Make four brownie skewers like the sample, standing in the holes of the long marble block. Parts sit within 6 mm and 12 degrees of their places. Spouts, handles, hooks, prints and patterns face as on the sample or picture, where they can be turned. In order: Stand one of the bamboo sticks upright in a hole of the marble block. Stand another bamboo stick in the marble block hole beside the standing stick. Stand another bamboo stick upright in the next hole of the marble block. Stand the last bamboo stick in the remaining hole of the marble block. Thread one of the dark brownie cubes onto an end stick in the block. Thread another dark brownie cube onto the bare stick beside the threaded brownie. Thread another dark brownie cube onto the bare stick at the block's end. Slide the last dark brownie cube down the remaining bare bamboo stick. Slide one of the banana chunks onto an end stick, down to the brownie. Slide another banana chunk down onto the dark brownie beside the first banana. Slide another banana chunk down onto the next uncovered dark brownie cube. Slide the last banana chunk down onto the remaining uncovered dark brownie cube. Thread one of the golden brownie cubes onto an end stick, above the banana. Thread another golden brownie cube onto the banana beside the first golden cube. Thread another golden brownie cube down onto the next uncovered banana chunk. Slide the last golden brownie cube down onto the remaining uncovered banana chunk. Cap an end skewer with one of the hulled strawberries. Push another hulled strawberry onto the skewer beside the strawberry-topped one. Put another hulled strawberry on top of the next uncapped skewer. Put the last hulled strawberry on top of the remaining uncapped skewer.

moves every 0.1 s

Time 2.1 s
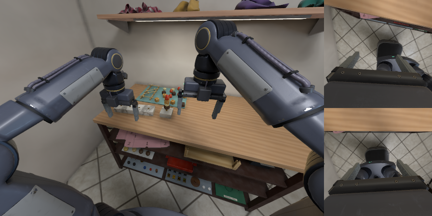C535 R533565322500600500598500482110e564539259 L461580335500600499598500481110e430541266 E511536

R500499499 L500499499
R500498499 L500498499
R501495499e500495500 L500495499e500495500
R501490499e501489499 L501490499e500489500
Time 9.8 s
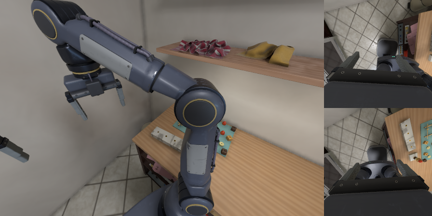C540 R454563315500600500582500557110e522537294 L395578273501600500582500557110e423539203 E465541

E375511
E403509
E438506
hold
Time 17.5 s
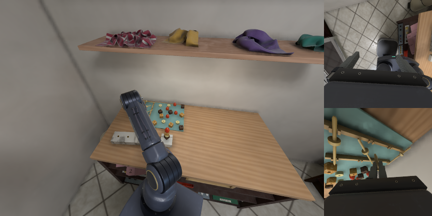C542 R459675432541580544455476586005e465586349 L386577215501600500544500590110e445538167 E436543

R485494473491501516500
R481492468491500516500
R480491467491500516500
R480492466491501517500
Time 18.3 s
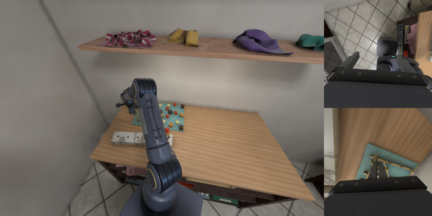C542 R442669405497598519467481592005e483566345 L386577215501600500544500590110e445538167 E436543

R480491466491501516500
R480491466491501517500
R481491467491501516500
R481492467491500517500
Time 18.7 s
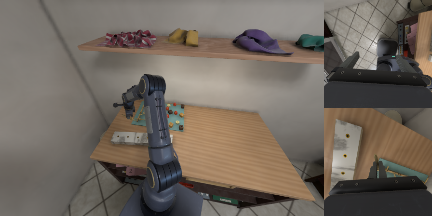C542 R433665390474596507472486595005e492561343 L386577215501600500544500590110e445538167 E436543

R482492469491500517500
R487494476491500517500
R490496483491501516500
R491497484491501515500
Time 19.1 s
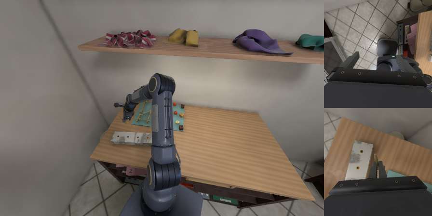C542 R427664381452587495476492597005e502562345 L386577215501600500544500590110e445538167 E436543

R487496478491500515500
R481496467492500514500
R476498458493500513500
R479501463495500511500
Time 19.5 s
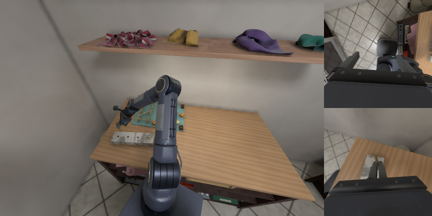C542 R420663369437576487477498597005e509567348 L386577215501600500544500590110e445538167 E436543

R485503473496501508500
R492502485
R498500494499500502500
R500499499
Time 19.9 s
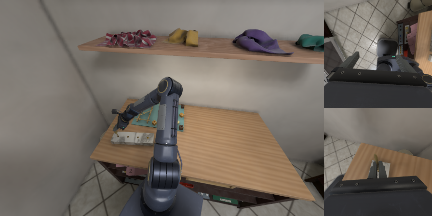C542 R416664362431571484478500597005e511570351 L386577215501600500544500590110e445538167 E436543

hold
R501500500
R501502499
R501504499
